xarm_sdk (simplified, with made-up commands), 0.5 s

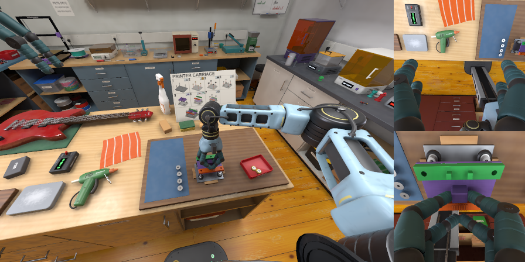R 402 -119 972, -30 0 -95, -1 -100 0, 16, tips 18 -16 130, 19 17 131, -19 6 127, -19 -6 127. L 476 303 1351, 0 0 -100, 0 -100 0, 112, tips 19 66 131, 19 -66 131, -19 -66 131, -19 66 131. Base. Head -10 45. Camera 134 -14 1448, 69 -12 -71, -17 -98 0
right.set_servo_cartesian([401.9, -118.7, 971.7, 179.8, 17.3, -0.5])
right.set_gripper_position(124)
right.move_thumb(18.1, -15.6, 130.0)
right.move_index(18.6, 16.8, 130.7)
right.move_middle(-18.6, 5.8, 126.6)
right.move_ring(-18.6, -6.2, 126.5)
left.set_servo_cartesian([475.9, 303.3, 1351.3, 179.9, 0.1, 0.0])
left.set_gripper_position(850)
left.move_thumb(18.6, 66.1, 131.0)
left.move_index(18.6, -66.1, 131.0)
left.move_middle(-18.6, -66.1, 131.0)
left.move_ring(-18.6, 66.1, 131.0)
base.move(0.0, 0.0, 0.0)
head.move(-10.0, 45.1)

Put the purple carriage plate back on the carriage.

right.set_servo_cartesian([403.1, -118.0, 961.7, 179.7, 17.3, -0.6])
right.set_gripper_position(10)
right.move_thumb(18.1, -4.7, 125.8)
right.move_index(18.6, -4.2, 121.7)
right.move_middle(-18.6, -1.1, 122.9)
right.move_ring(-18.6, 0.9, 122.7)
left.set_servo_cartesian([476.1, 303.8, 1351.1, 179.9, 0.1, 0.0])
